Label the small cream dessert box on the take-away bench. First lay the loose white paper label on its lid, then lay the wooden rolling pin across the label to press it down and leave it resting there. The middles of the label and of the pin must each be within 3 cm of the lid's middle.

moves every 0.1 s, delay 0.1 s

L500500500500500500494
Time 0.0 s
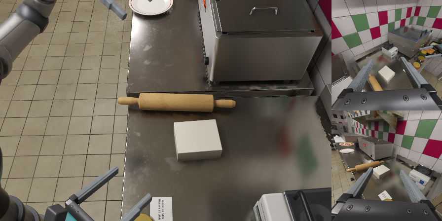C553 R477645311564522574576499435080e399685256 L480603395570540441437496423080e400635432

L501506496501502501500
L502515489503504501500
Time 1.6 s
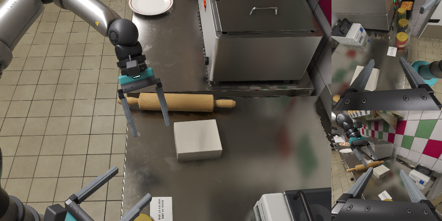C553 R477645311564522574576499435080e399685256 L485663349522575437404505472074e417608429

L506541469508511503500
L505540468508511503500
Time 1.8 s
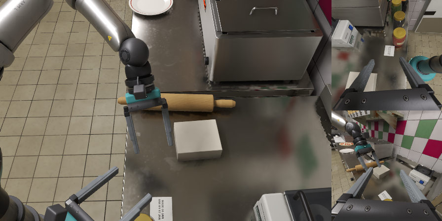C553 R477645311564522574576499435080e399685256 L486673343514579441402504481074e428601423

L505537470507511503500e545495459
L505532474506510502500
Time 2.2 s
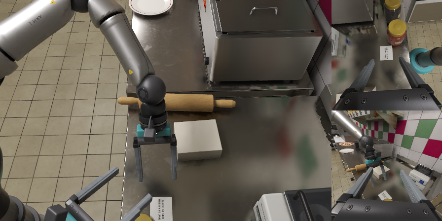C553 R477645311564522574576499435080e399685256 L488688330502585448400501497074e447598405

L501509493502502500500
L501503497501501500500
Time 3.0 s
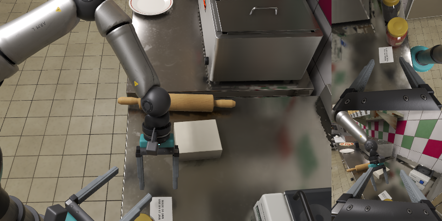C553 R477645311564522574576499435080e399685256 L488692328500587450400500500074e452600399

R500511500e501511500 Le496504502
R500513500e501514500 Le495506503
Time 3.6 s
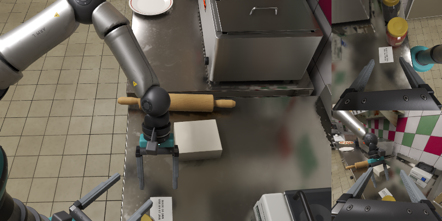C553 R477654311564522574576499435080e399694256 L488691328500587450400500500074e450603400

R500518500e500518500 Le494510503
R500516500e501516500 Le495510502
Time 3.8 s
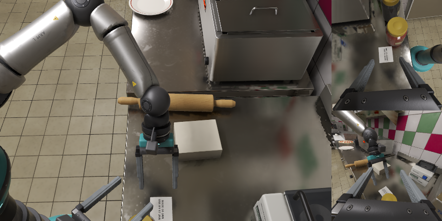C553 R477658311564522574576499435080e399698256 L488692328500587450400500500074e448606401

R500514500e501515500 Le496509502
R500511500e500512500 Le497507501
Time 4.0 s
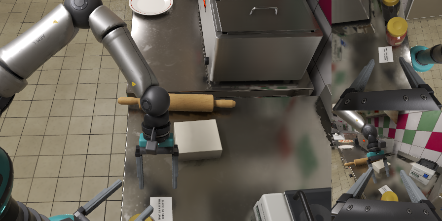C553 R477662311564522574576499435080e399702256 L488691328500587450400500500074e447608402

R500508500e500508500 L500501500
hold
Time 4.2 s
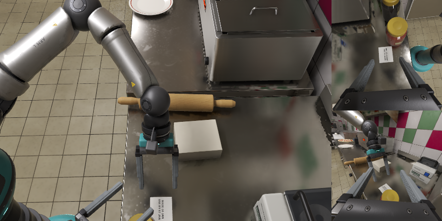C553 R477664311564522574576499435080e399704256 L488691328500587450400500500074e446609402

hold
hold
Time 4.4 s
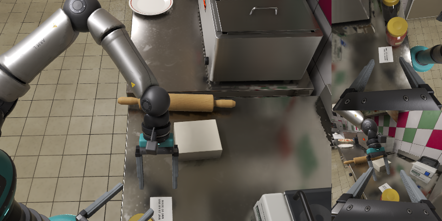C553 R477665311564522574576499435080e400705256 L488691328500587450400500500074e446610402

hold
L501510493
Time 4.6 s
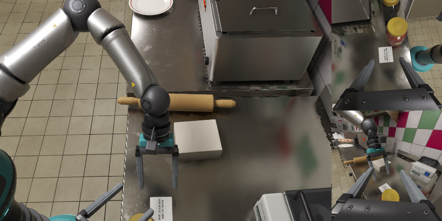C553 R477665311564522574576499435080e399705256 L488691328500587450400500500074e446610402

L502520486
L503526481
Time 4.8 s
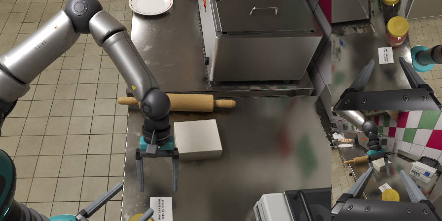C553 R477665311564522574576499435080e399705256 L488694326500587450400500500074e447610401

L503527480
L502523485
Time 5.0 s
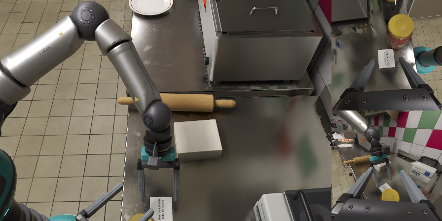C553 R477665311564522574576499435080e399705256 L489700321499587450400500501074e451612397

L501517490
L501513494
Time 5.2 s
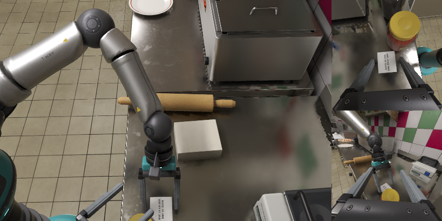C553 R477665311564522574576499435080e399705256 L489705319500587450400500500074e454615393

L501511497
hold
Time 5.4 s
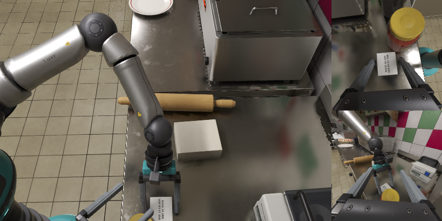C553 R477665311564522574576499435080e399705256 L489708317500587450400500500074e455616391

L500503500500499500500
hold
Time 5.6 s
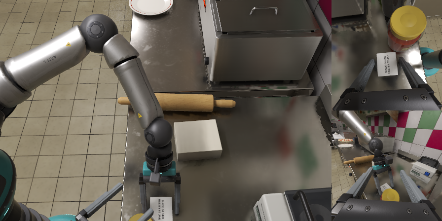C553 R477665311564522574576499435080e399705256 L489708317500587450400500500074e456617391

hold
L500503499500500499472
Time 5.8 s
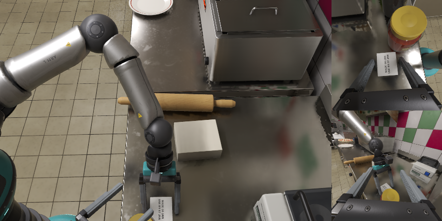C553 R477665311564522574576499435080e399705256 L489708317500587450400499500074e456617391

hold
hold
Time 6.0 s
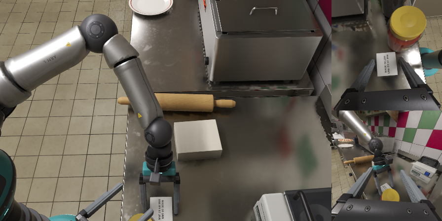C553 R477665311564522574576499435080e399705256 L488708317499587450400499500068e456617391

L503503500
hold
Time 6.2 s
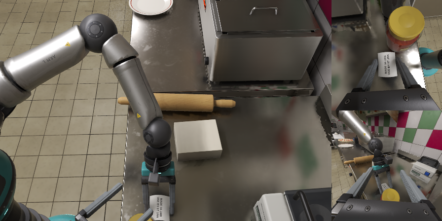C553 R477665311564522574576499435080e399705256 L488708317499587450400499500050e456617391

L503503500500500499497
hold
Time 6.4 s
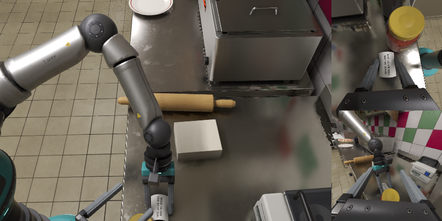C553 R477665311564522574576499435080e399705256 L488708317499587450400499500046e455617391

hold
L503501500
L503494500
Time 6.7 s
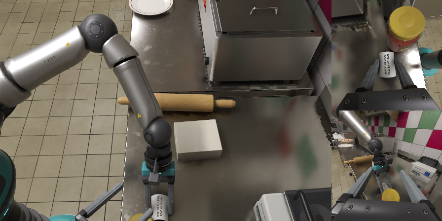C553 R477665311564522574576499435080e399705256 L488708317499587450400499500045e456617391

L503484501500499499500
L501475504500497500500
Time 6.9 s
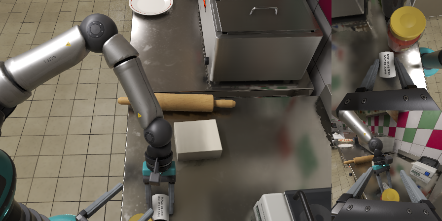C553 R477665311564522574576499435080e399705256 L489707317500587450400500500045e455616391

L503473507500494500500
L506477511500491500500
